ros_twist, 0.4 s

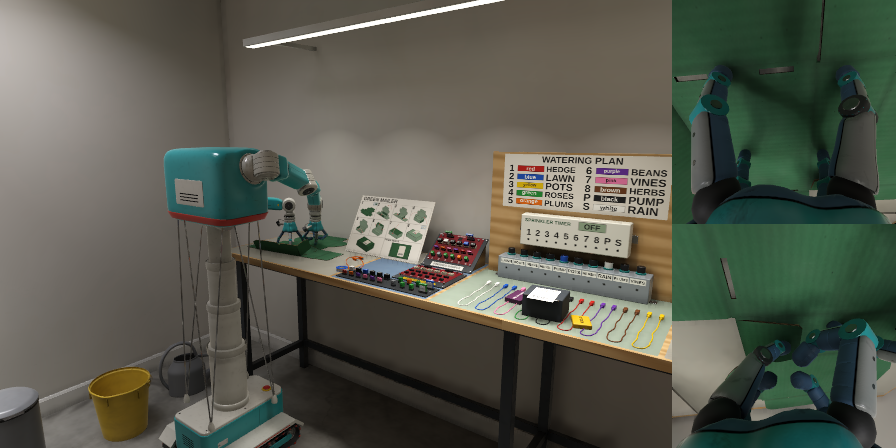R 570 -34 878, 13 15 -98, 62 76 20, 4, tips 0 2 122, 20 0 91, 0 19 91, -20 0 91. L 500 80 862, 0 0 -100, 71 70 0, 126, tips 0 73 123, 73 0 123, 0 -73 123, -73 0 123. Base. Camera -1204 -1672 1454, 75 63 -20, 64 -77 -2

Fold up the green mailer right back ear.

right_twist: {linear: {x: -0.007, y: 0.007, z: -0.016}, angular: {x: -0.05, y: 0.05, z: 0.00}}
right_gripper: {position: 0.006}
right_thumb: {thumb_x: 0.000, thumb_y: -0.002, thumb_z: 0.004}
right_index: {index_x: 0.000, index_y: 0.000, index_z: 0.000}
right_middle: {middle_x: 0.000, middle_y: 0.000, middle_z: 0.000}
right_ring: {ring_x: 0.000, ring_y: 0.000, ring_z: 0.000}
left_twist: {linear: {x: 0.000, y: 0.000, z: 0.000}, angular: {x: 0.00, y: 0.00, z: 0.00}}
left_gripper: {position: 0.117}
left_thumb: {thumb_x: 0.000, thumb_y: 0.000, thumb_z: 0.000}
left_index: {index_x: 0.000, index_y: 0.000, index_z: 0.000}
left_middle: {middle_x: 0.000, middle_y: 0.003, middle_z: 0.001}
left_ring: {ring_x: 0.000, ring_y: 0.000, ring_z: 0.000}
cmd_vel: {linear: {x: 0.000, y: 0.000}, angular: {z: 0.000}}
